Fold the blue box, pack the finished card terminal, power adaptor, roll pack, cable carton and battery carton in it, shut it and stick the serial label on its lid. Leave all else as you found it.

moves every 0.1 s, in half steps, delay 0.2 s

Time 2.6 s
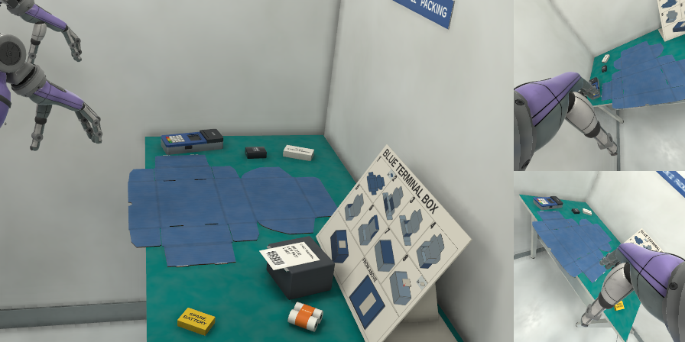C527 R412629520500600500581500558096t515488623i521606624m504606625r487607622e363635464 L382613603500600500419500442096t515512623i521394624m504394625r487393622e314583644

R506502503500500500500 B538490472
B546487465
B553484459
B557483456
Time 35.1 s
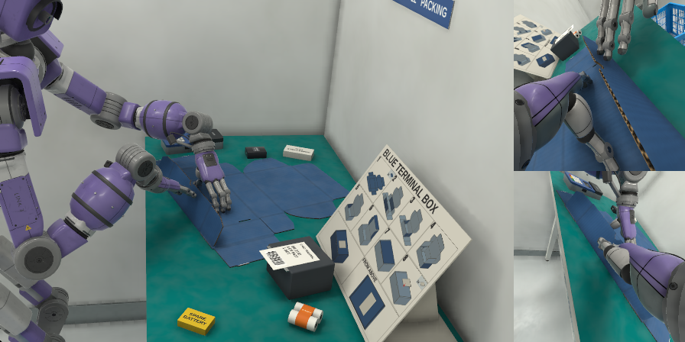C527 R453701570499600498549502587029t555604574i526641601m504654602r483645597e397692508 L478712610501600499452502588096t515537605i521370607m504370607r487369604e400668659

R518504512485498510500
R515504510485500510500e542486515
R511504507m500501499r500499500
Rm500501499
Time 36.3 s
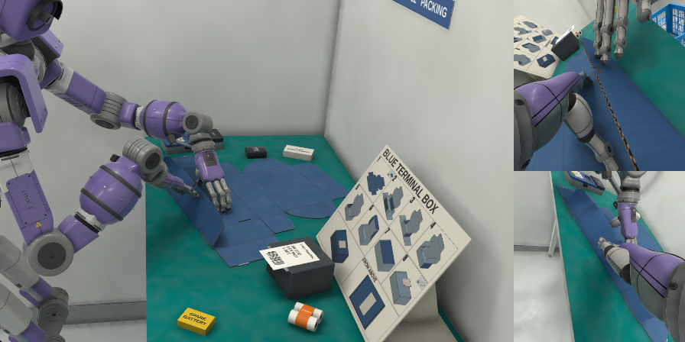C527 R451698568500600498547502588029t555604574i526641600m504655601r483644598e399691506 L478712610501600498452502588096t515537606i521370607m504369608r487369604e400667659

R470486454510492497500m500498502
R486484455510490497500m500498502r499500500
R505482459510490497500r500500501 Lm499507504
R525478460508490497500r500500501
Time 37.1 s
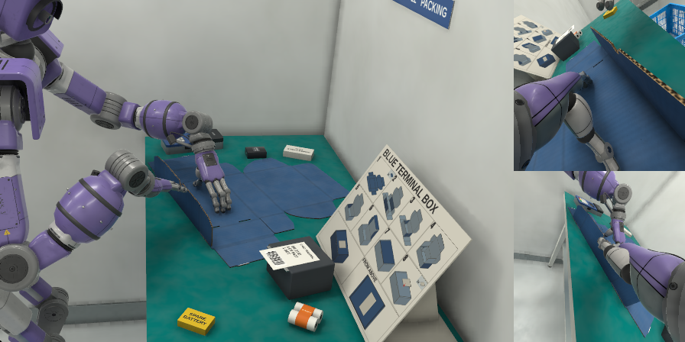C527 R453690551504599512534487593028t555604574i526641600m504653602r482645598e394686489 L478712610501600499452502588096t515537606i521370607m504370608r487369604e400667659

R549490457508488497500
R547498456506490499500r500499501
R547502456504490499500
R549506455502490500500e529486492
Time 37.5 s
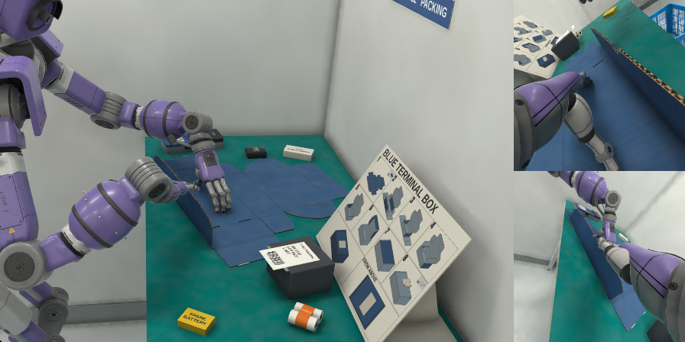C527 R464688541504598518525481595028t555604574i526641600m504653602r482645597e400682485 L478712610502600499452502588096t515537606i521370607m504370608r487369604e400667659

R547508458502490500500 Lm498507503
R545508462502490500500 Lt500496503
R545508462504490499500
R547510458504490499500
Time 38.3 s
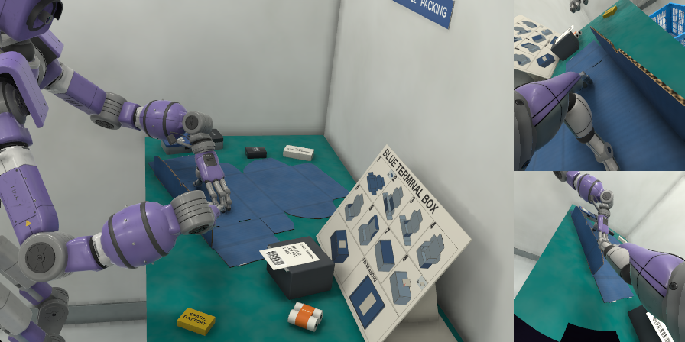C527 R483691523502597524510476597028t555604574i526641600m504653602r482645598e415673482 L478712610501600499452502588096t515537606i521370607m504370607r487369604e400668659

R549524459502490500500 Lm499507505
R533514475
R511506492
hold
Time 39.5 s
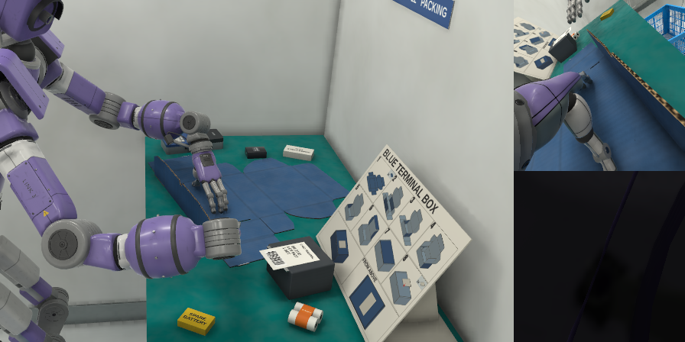C527 R492696515501597526503474597029t555604574i526641600m504653602r482645598e424667483 L475712609501600499454502589096t511536606i521370607m500369608r487369604e398668660

L479514493503504504500m505507504
L477514493503504504500t506498501m506508504
L475514495503504504500
Lt505499501m506507504
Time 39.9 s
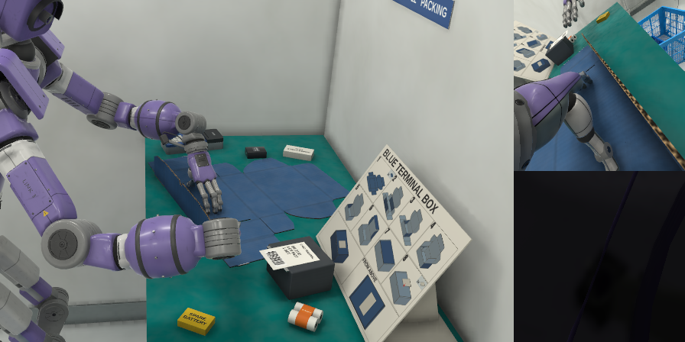C527 R492696515501597526503474597029t555604574i526641600m504653602r482645598e424667483 L472712608502600499456502590096t514536606i521370607m501370609r487369604e396669661

Ri500500499 L490514499503502506500m506507503
hold
Lt504500500
Ri501504495 L492512499m505506504e501496504
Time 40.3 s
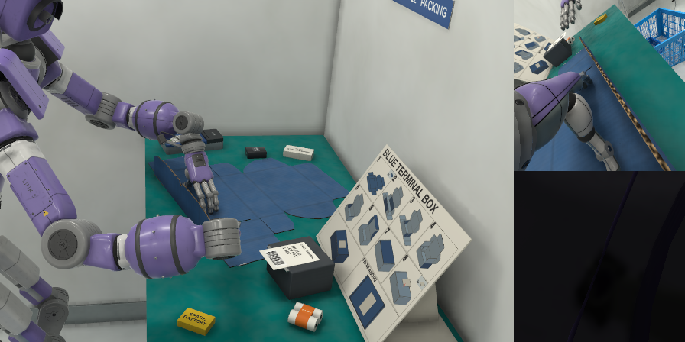C527 R493696515501597526503474597028t555604574i526639602m504653602r482645598e424667483 L470712608501600499457502590096t515536606i521370607m504370608r487369604e395669662

L490502497503496504500
L488492498503492504500
L488488498502490502500t500500501m502505503
L490490497502492502500t497501500m501502501
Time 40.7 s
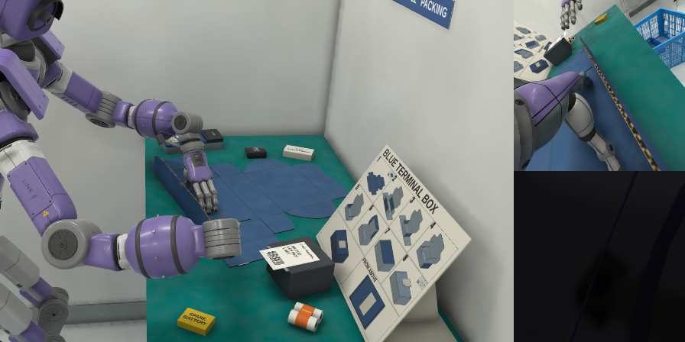C527 R492696515501597526503474597028t555604574i526640601m504653602r482645598e424667483 L469710607500600499453501588096t519536606i521370607m508375611r487369604e395668663

L487496494t496501500m498496498
L481502492m497494497
L479504493m497495497
L477502491m498497498
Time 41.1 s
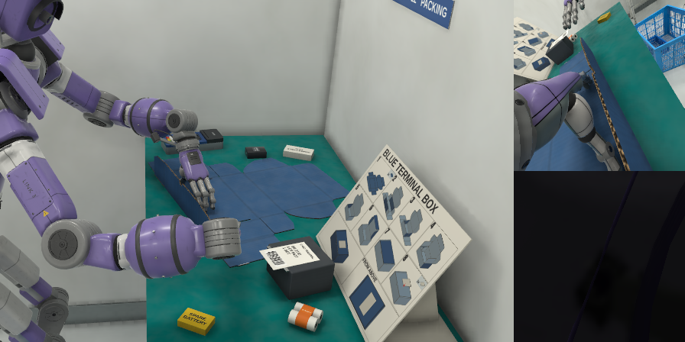C527 R493696515501597526503474597028t555604574i526641601m504653602r482645598e424667483 L465710606500600500451500587096t515537606i521370607m506371610r487369604e392668664

L477500491
L477500491
L479502491500504500500m499500500
L479502493500506500500t499500500
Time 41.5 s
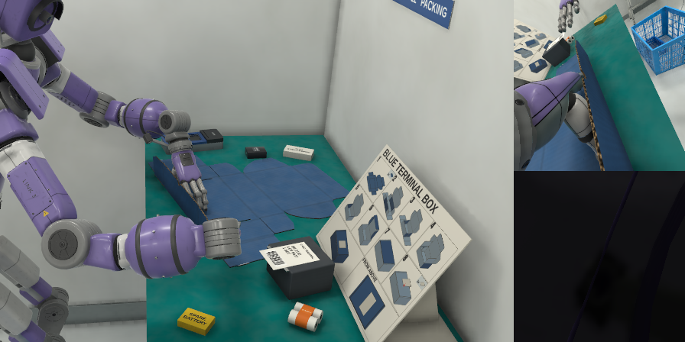C527 R493696515501597526503474597028t555604574i526641601m504653602r482645598e424667483 L461710604500600500451500587096t515537607i521370607m505369608r487369604e389669665

L477500493500506500500t500500499
L477500493500506500500
L477502493500506500500i502500500
L479502493500506500500
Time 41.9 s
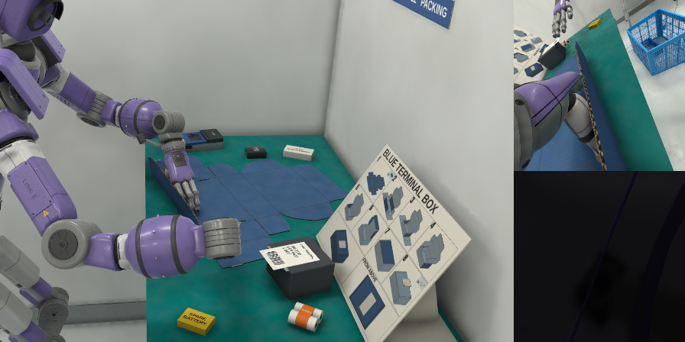C527 R493696515501597526503474597028t555604574i526641601m504653602r482645598e424667483 L456710603500600500455500589096t515537606i520370607m504369608r487369604e387670666

L479502493500506500500
L477502493500506502500t500500501
L477502493500506502500
L479502493500506500500i502500501
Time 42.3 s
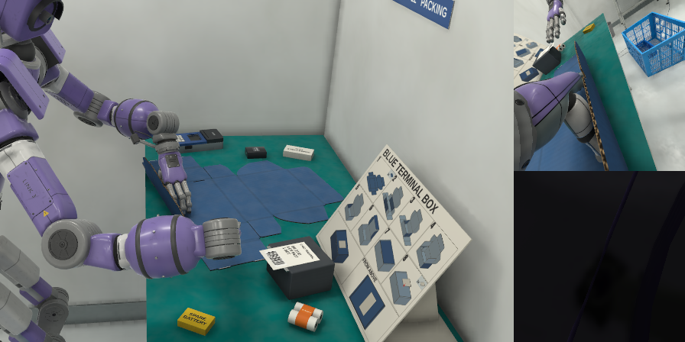C527 R493696515501597526503474597028t555604574i526641601m504653602r482645598e424667483 L451710601500600500458500591096t515537606i520370607m504369608r487369604e385670667

L479500491500508500500i503501501
L478500489500508500500
L479498491500508500500
L481498490500508500500
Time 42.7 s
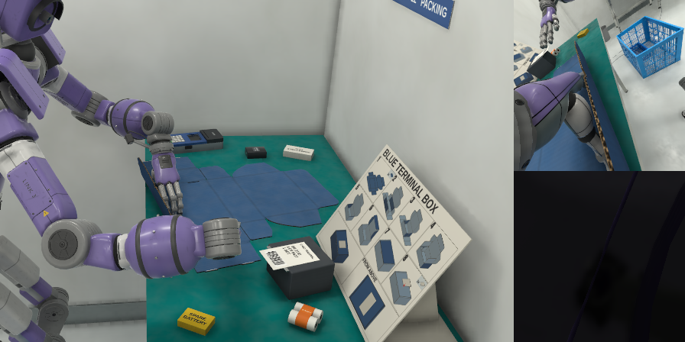C527 R493696515501597526503474597028t555604574i526641601m504653602r482645598e424667483 L447710599500600500462500593096t515536607i521370607m504369608r487369604e383670668

L483500490502506500500
L480500488500506500500
L478500487500508500500
L478498487500508500500i501499500
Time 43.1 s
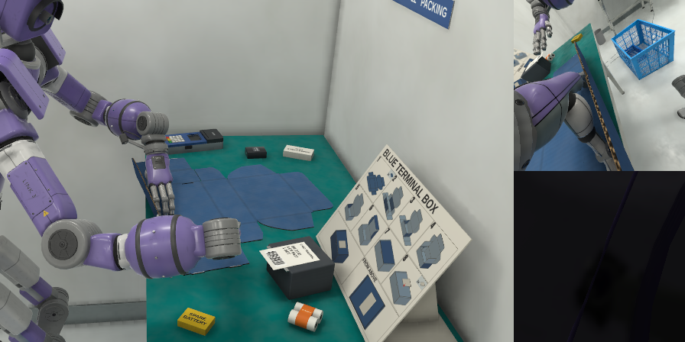C527 R493696515501597526503474597028t555604574i526641600m504653602r482645598e424667483 L442710597500600500467500594096t515536607i522371607m504369608r487369604e382670668

L480498486500506500500
L482500488500506500500i501499499
L482500488500506500500i500499499
L482500488500506500500
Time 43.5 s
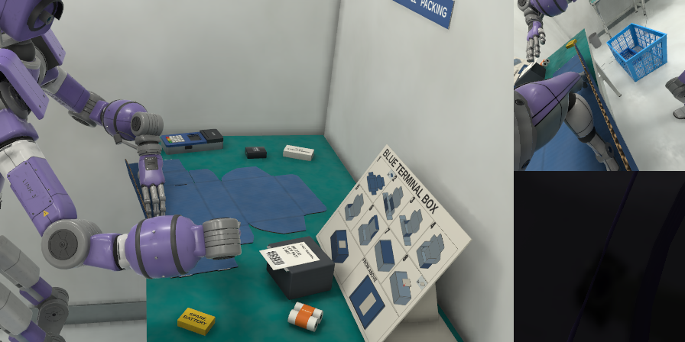C527 R493696515501597526503474597028t555604574i526641600m504653602r482645598e424667483 L438710594500600500472500596096t515536607i522371607m504369608r487369604e381671668

L482500488500506500500i500499499
L482500486500506500500
L482500486500506502500
L482500488500506502500
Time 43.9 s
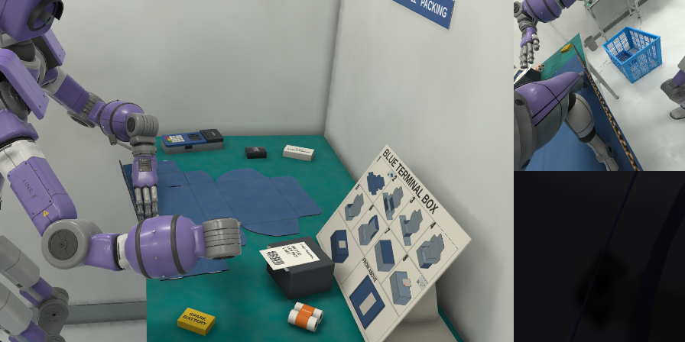C527 R493696515501597526503474597028t555604574i526641600m504653602r482645598e424667483 L434710592500600500475500597096t515536607i521370607m504369608r487369604e380671668

L482500486500506500500
L482502486500506500500
L489500491
hold
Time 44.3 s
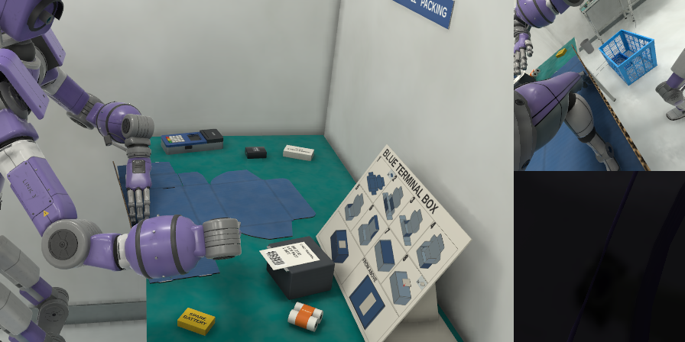C527 R493696515501597526503474597028t555604574i526641600m504653602r482645598e424667483 L430710589499600500479499598096t515536607i521370607m504369608r487369604e380672667

L500500500
hold
L500502500500500498500
L500504500499500496500
L500506500501500494500i501500501
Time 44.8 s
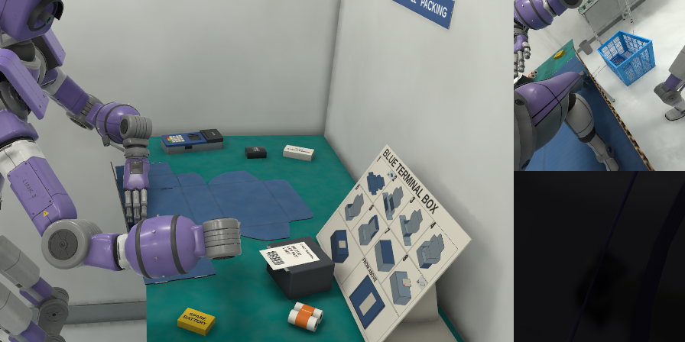C527 R493696515501597526503474597028t555604574i526641600m504653602r482645598e424667483 L430710588500600500480500598096t515536607i521370606m504369608r487369604e380672667

L498506500501500492500
L498506500501500492500i501501501
L500506500503502494500
L500506500503502492500
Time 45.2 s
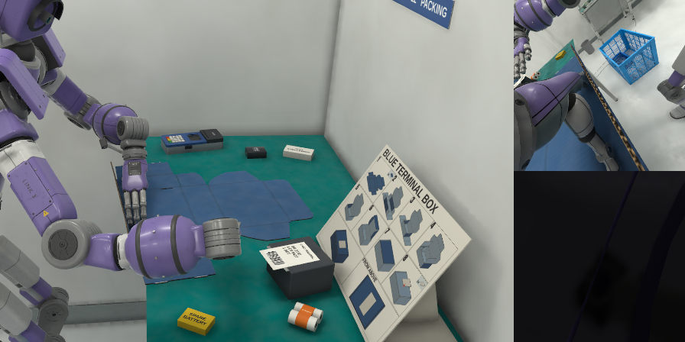C527 R492696515501597526503474597028t555604574i526641600m504653602r482645598e424667483 L430711588506600501479500598096t515536607i521369607m504369608r487369604e378672668

L500504500503500492500
L498504500503500490500i501501501
L498504498503500490500
L498504498503502490500t499500500
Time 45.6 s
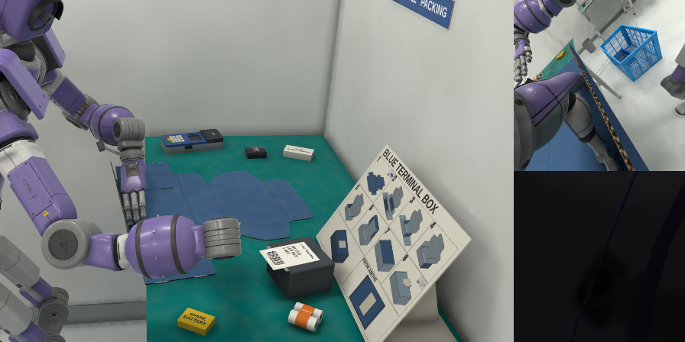C527 R492696515501597526503474597028t555604574i526641600m504653602r482645598e424667483 L430712588513599502479500598096t515537606i521370607m504369608r487369604e376673668

L498504498503502490500
L498504500503500492500
L500504500503500492500
L500506500503502490500i502501501
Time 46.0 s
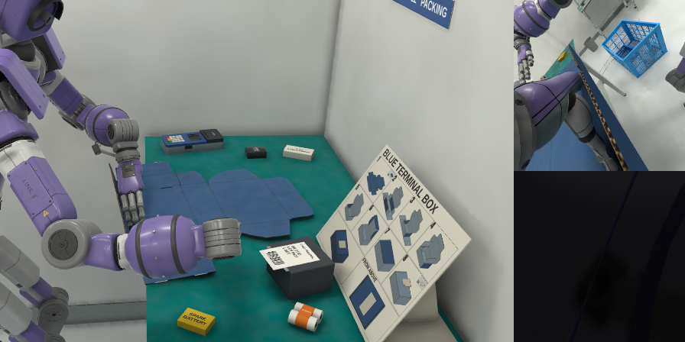C527 R492696515501597526503474597028t555604574i526641600m504653602r482645598e424667483 L430712588519598504479500598096t514537606i520370607m504369608r487369604e373673668

L498506500503502490500t499499499i502501500
L498504500503500490500
L498504502503500490500t500499500i503501500
L498504502503500492500
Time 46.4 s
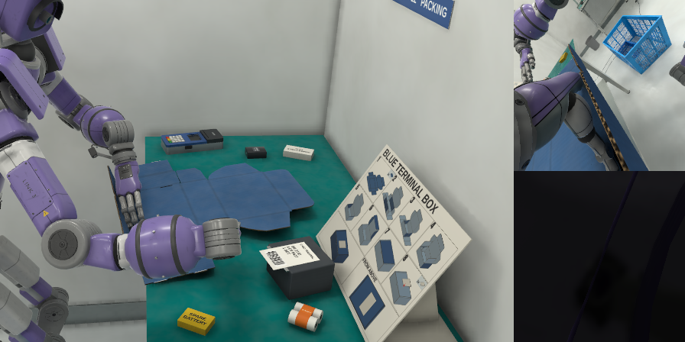C527 R493696515501597526503474597028t555604574i527641600m504653602r482645598e424667483 L431713588527596505480501598096t514536606i520370607m504369608r487369604e371674669

L500504500503502494500t501500500
L500504500502502498500
Lt501500500i502501501
Lm501501500
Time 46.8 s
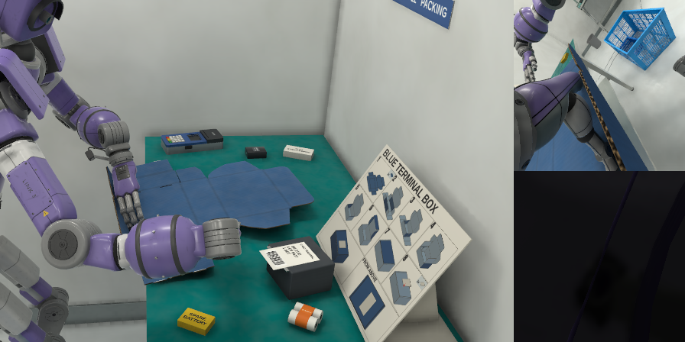C527 R492696515501597526503474597028t555604574i527641600m504653602r482645598e424667483 L431713589531595506480501598096t514536606i521370606m504369608r487369604e369674669

R502502502
R513512504500498500500 L500502500502500498500
R525524509502496500500i500500499 L500504500501500496500
R530528512 L500504498501500494500t501500501
R528528512502496500500 L500504498503500494500
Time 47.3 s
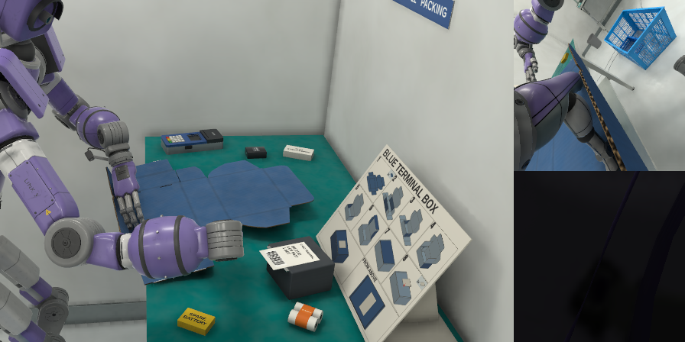C527 R495699516500596526502474596028t555604574i526641600m504653602r482645598e427666485 L431713589532594506480501598096t515536606i521370607m504370608r487369604e369674669

R524526513i500504495 L500502500503500496500i501500501
R520526514500496500500 L500504500501502496500
R516524512500496500500 L498504500501502494500m499500500
R512526513502496500500 L498504500501500494500
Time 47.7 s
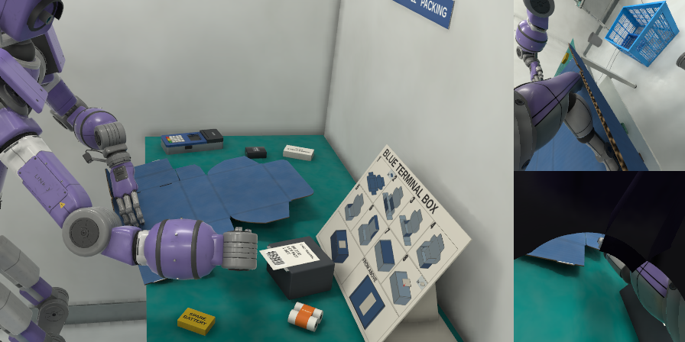C527 R501704519499596528499472596028t555604574i526640601m504653602r482645598e433663491 L431713588536593507480501598096t515536606i521370607m504370608r487369604e367674669

R510528513
R510528513502496500500 L500502500502500500500
R508530513
R504530512502498500500
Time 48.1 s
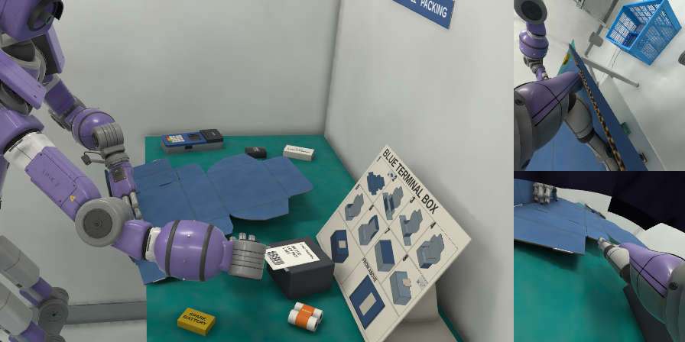C527 R503710522498596529496471596028t555604574i526641601m504653602r482645598e438659496 L431713589539592507480501598096t515536606i521370607m504370608r487369604e366674668

R500530512502498500500
R502530512504498499500
R497526510504498499500e541444533
R492518515504498499500
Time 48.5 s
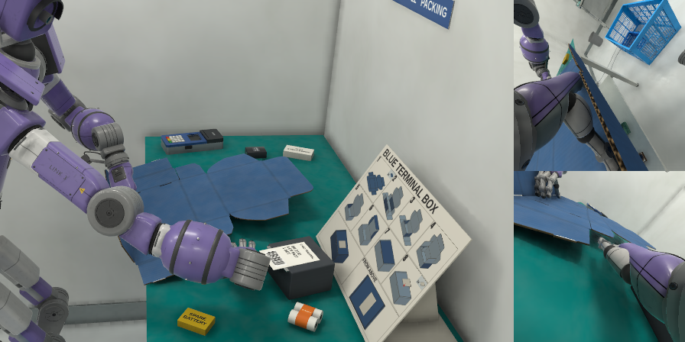C527 R503717525498595531495468595028t555604574i526641601m504653602r482645598e444654501 L431713588539592507480501598096t515536606i521370607m504370608r487369604e366674668

R490514517504498499500e493516505 Li501501500
R492508519e477542497
R495502521e473546493
R493502523502498500500e475540495
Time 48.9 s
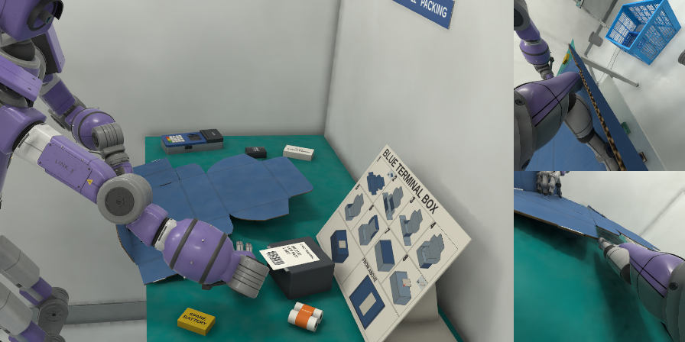C527 R502720529498594534493466594028t555604574i526641601m504653602r482645598e444654503 L431713589539592507480501598096t515536606i521370607m504370608r487369604e366674668

R491502523
R491500525
R489500526502500502500
R487502526
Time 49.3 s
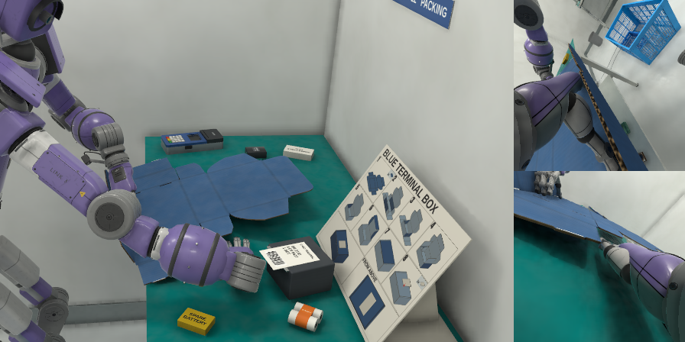C527 R500720534497594535492465593028t555604574i526641601m504653602r482645598e438663502 L431713589539592507480501598096t515536606i521370607m503370608r487369604e366674668

R488502528502498500500 Lt500500499
R488502530
R486500532
R486500532502500500500
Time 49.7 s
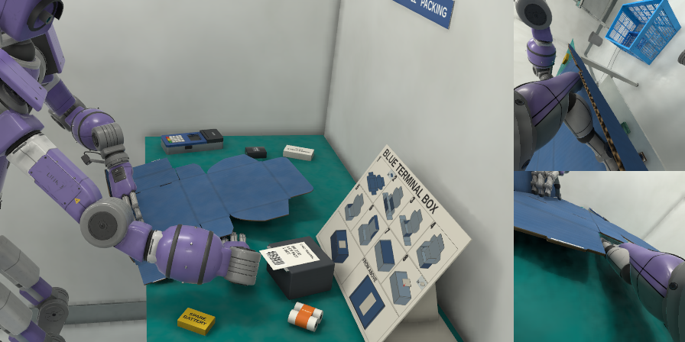C527 R497721540496593536491464593028t555604574i526641601m504653602r482645598e435668503 L431713588539592507480501598096t515537606i521370607m503370608r487369604e366674668

R486502534 Lt500500501
R487500538502498500500
R487500540i501503496 Li502500501
R487502540
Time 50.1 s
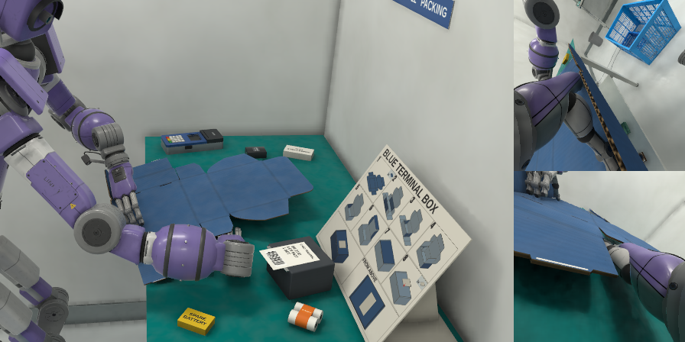C527 R494721548497593536491463593028t555604574i526641601m504653602r482645598e431672505 L431713589539592507480501598096t515536606i521370607m503370608r487369604e366674668

R488502534502498502500
R492502519
R497500506500500500500
Li500501500
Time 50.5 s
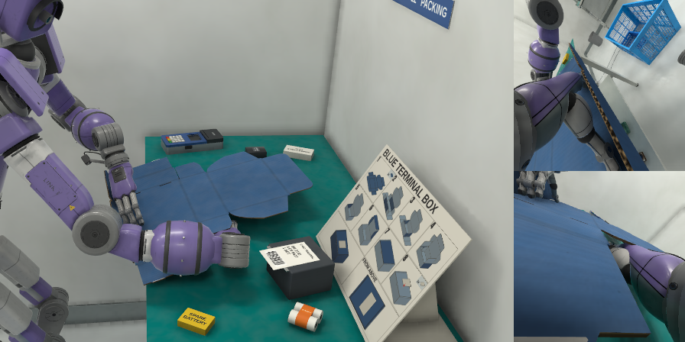C527 R492721555495593537490462592028t555604574i527641600m504653602r482645598e429674508 L431713589539592507480501598096t515536606i522370607m503370608r487369604e366674668

hold
hold
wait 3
R504500501 L500498500498500512500
R510500503 L500494502495500525500
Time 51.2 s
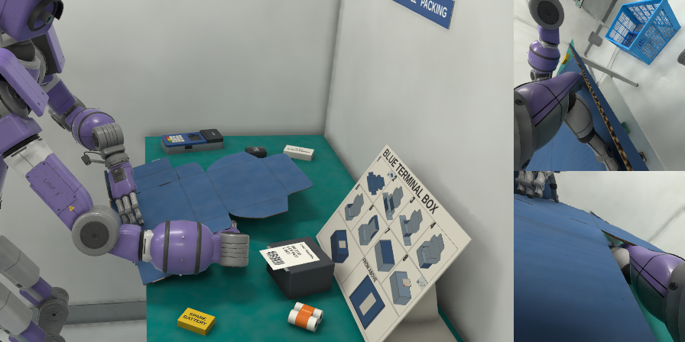C527 R492721555496593537490463592028t555604574i527641600m504653602r482645598e429675508 L431714589539592508480500598096t515536606i522370607m503370608r487369604e366674668

R513500504 L504492501494498529500i500499500
R511498505 L506490499494498529500
R511496505 L512484500494496529500i499500500
R511500505 L519482504495496527500
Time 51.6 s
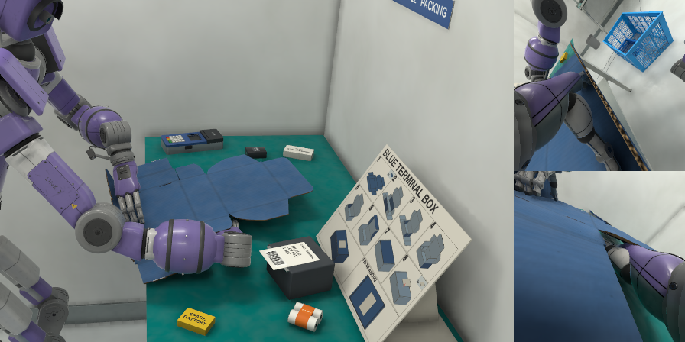C527 R494721555496593537490463592028t555604574i527641600m504653602r482645598e431673509 L430712589522597504479501598096t515536606i522370607m503370608r487369604e373673668

R513500504 L519478506495494525500
R510498503 L519472506495490521500
R506498499 L516464502497488510500
L516454500500486502500
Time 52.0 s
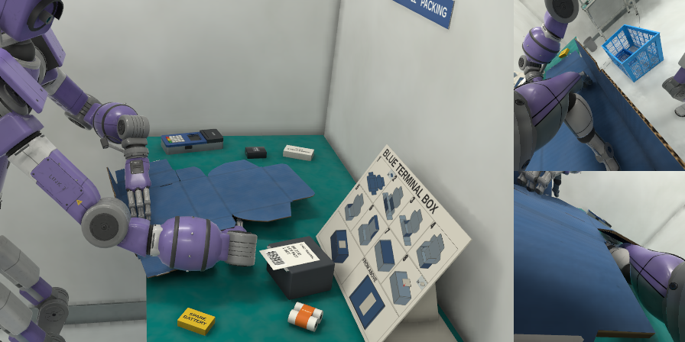C527 R496721556496593537490463592028t555604574i527641600m504653602r482645598e434670511 L434707589501600500474500597096t515536606i521371607m504370608r487369604e381672667

L518448498500484500500
L518446498500484500500
L514450496500486500500
L509458495500484500500
